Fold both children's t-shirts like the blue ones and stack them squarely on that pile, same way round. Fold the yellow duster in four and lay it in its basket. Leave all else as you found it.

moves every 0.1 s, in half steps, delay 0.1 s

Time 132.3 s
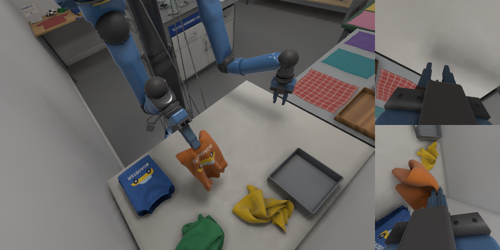C551 R482631326547566441541425448005e426652405 L582677408505600494415508553029e525649462

R459488479498500499500
R459490479
R457492478498502499500
R457492478
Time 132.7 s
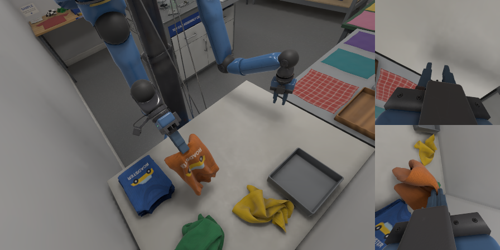C551 R473628321547565440540424449005e425652403 L582677408505600494415508553029e525649462

R459494479
R459498479
R457500478
R457500478
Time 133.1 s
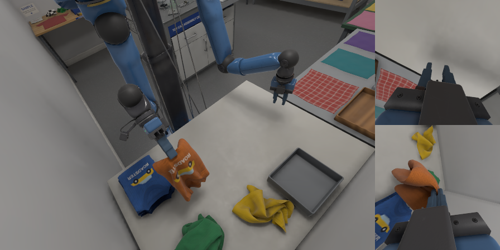C551 R463628317547565440540424449005e423652401 L582677408505600494415508553029e525649462

R458498476
R460498477
R459500479
R457500478
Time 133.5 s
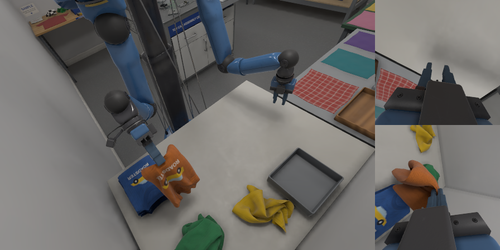C551 R454628312547565440540424449005e422651398 L582677408505600494415508553029e525649462

R457500478
R457500478
R457500478
R460500477
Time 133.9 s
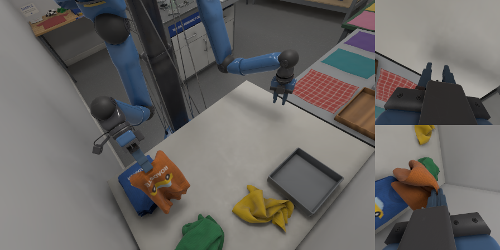C551 R444628307547565440540424449005e419651394 L582677408505600494415508553029e525649462

R462500478
R465500480
R472500485
R479500489
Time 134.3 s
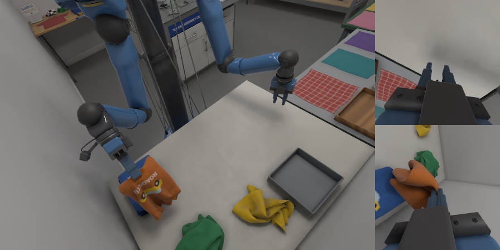C551 R436628302547565440540424449005e417650390 L582677408505600494415508553029e525649462

R489500494
hold
hold
hold
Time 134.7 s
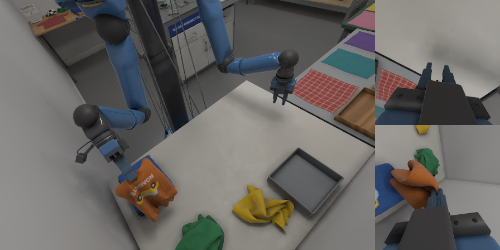C551 R434628301547565440540424449005e416649389 L582677408505600494415508553029e525649462

R499498502499500497500
hold
R496502503500500500500
R494508508
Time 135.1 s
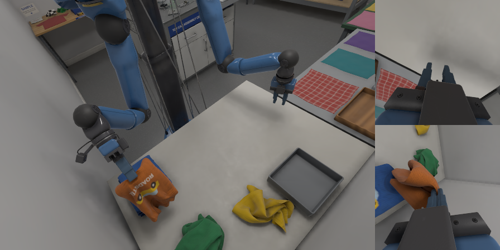C551 R434628301548564440539423449005e415650390 L582677408505600494415508553029e525649462

R489514512502500501500
R486518518
R483520520502500501500
R483522520503500504500
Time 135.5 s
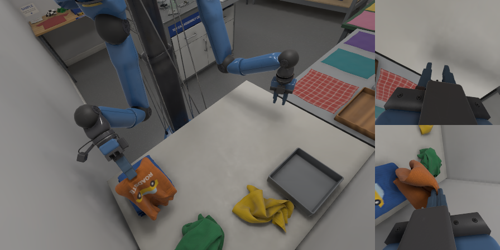C551 R431632305547565440540424449005e415650393 L582677408505600494415508553029e525649462

R482524522
R482524522504500502500
R482522522505500503500
R482522522504498505500
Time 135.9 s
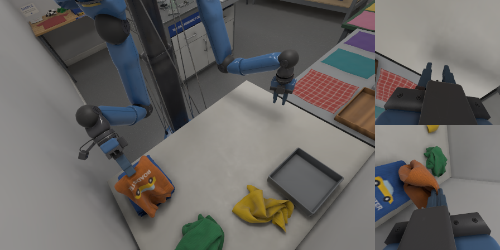C551 R427637309546567442541426447005e416652399 L582677408505600494415508553029e525649462

R481522524504498505500
R481522524507500504500
R482524522507502504500
R483524520504500505500
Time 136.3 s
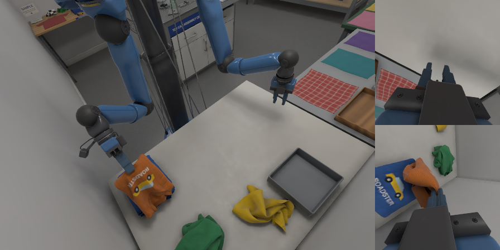C551 R423642315544571445544430444005e417652404 L582677408505600494415508553029e525649462

R484524523504500505500
R484524523506500505500
R483524520506500505500
R484526519506500505500
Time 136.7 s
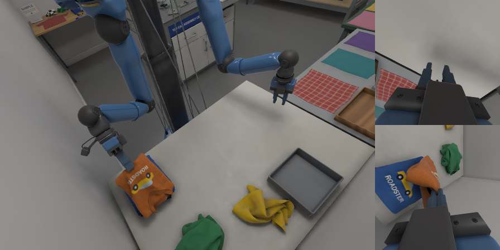C551 R420648320541575448546434441005e418653408 L582677408505600494415508553029e525649462

R484528519508500506500
R484528519508500506500
R485528519508500506500
R485528519506500505500
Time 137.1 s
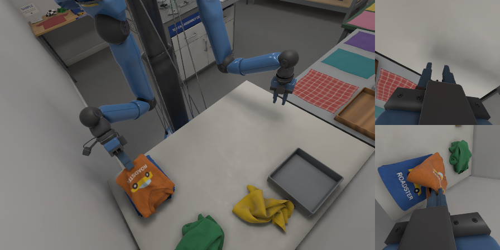C551 R416654324538579453549439437005e419653412 L582677408505600494415508553029e525649462

R485528517506500505500
R485528517508500506500
R486528518508500506500
R486530518508500506500
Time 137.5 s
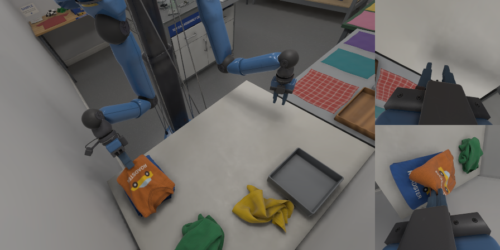C551 R413660328535583457551445434005e420653415 L582677408505600494415508553029e525649462

R486530518508500506500
R486530518509500509500
R487530516509500509500
R488530514508500506500
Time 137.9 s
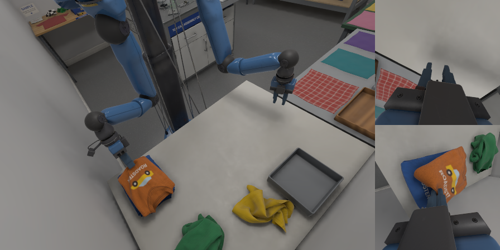C551 R410667332530588463554452431005e422653418 L582677408505600494415508553029e525649462

R489532512508500506500
R489532512508500506500
R490532511508500506500
R493530510506500505500
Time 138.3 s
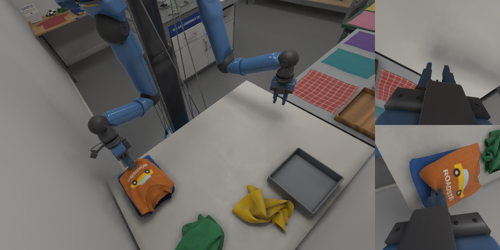C551 R408675334526591468556459428005e423653420 L582677408505600494415508553029e525649462

R495524509504500505500
R497518505
R496510503504500502500
hold
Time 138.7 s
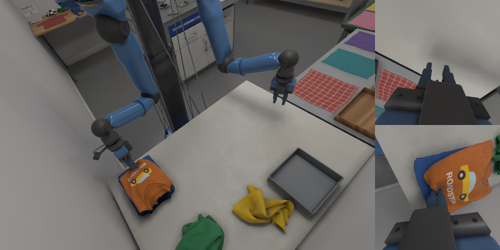C551 R407680336523593471557463427005e423653421 L582677408505600494415508553029e525649462

R500500500
hold
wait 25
R497500501500502500500
R495502502502504501500
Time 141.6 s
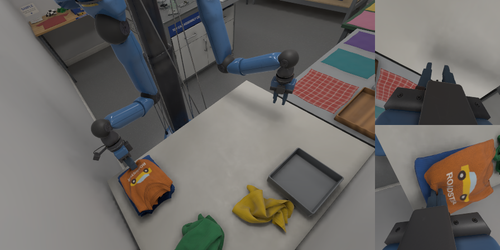C551 R407680336523593472558464427005e423653421 L582677408505600494415508553029e525649462

R494502503504504505500
R491502504504506505500
R490504506505506503500
R490504506507506504500
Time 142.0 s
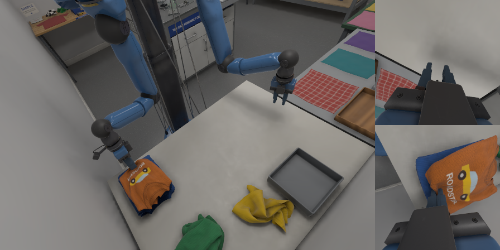C551 R405680337520594473556467424005e423653421 L582677408505600494415508553029e525649462

R490504506507508504500
R492504507506506501500
R495504506504504500500
R495504504502504501500
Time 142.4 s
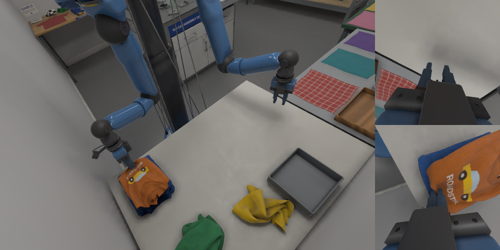C551 R403681338518596477552471420005e423653420 L582677408505600494415508553029e525649462

hold
hold
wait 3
R499500502502500501506
R497498501502500501517
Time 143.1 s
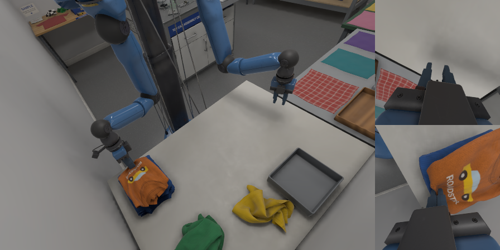C551 R403681339517596478551472419005e423653420 L582677408505600494415508553029e525649462

R498496499
R500496500500500500528
R500496500
R500494500500500500518
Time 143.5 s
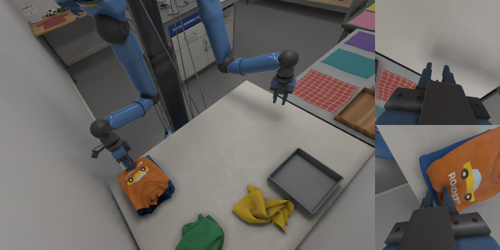C551 R403681339517596478551472418033e423653420 L582677408505600494415508553029e525649462

R500492500
R500494500
hold
hold
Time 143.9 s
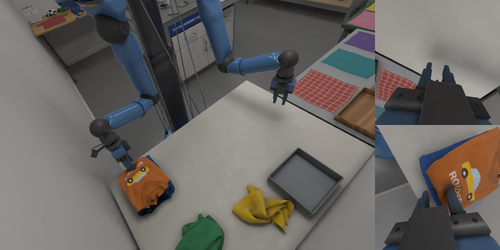C551 R403680339517596478551472418045e422653420 L582677408505600494415508553029e525649462

hold
R500496500 L500496500
R500486500e500488500 L500486500e499488502
R500472500e500470500 L500472500e499472502
R500460500e500460500 L500460500e499460502
R500450500e499458497 L499452502e501458498
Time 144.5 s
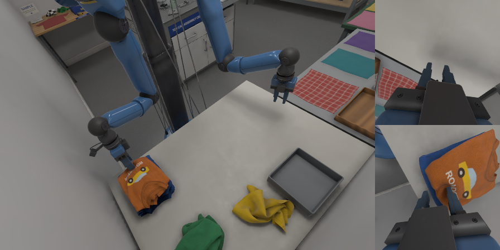C551 R403676339517596478551472418045e422650419 L583673408505600494415508553029e525646462

R500448500e497460496 L500448500e503458499
R500456500e498460499 L500454500e501460498
R500462500e501460503 L500462500e499460502
R500462500e501460503 L500462500e499460502
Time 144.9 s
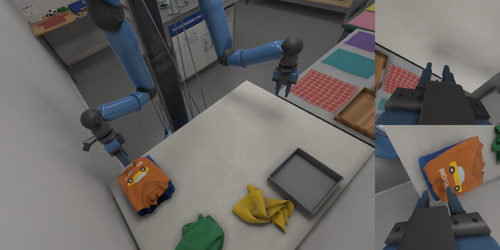C551 R403665338517596478551472418045e422640419 L582663408505600494415508553029e525636461

R499460502e501460503 L500460500e499460502
R499460502e500460500 L500458500e500460500
R500460500e500460500 L500460500e499460502
R500468500e503460504 L500468500e496460503
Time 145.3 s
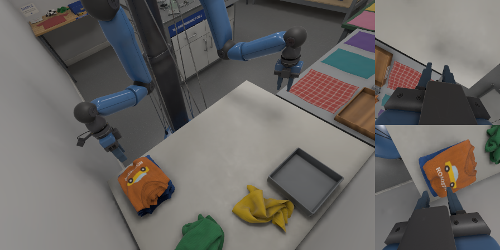C551 R403656339517596478551472418045e422631419 L582654408505600494415508553029e525627461

R500482500e503468506 L500484500e495472504
hold
hold
L500498500
